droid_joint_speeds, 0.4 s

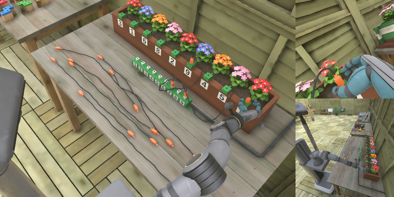R joints 17 58 30 81 12 -39 48, 746 56 172, 80 55 -22, 57 -82 1, 39, tips 13 13 104, 17 65 105, 4 65 105. Torso joints 566. Base. Camera 9 -147 1035, 41 45 -79, 74 -67 0

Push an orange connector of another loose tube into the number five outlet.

[0.46, -0.63, 0.12, 0.91, -0.43, 0.04, 0.26, 0.51, 0.000, 0.000, 0.000, 0.000, 0.000, 0.000, 0.000, 0.000, 0.000, 0.000, 0.000, 0.000, 0.000]
